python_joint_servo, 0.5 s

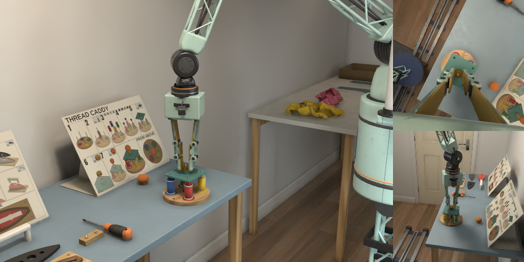R joints -45 50 108 0 22 113, 551 530 124, 0 0 -100, 92 38 0, 26. Torso joints 306. Base. Camera -423 1753 713, 58 -76 -29, -80 -60 -1
arm.servo_j([-0.793, 0.866, 1.890, 0.002, 0.385, 1.969])
arm.gripper.move(0.026)
torso.move(0.306)
base.move(0.000, 0.000, 0.000)

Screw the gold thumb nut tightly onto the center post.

arm.servo_j([-0.793, 0.866, 1.890, 0.002, 0.385, 2.155])
arm.gripper.move(0.016)
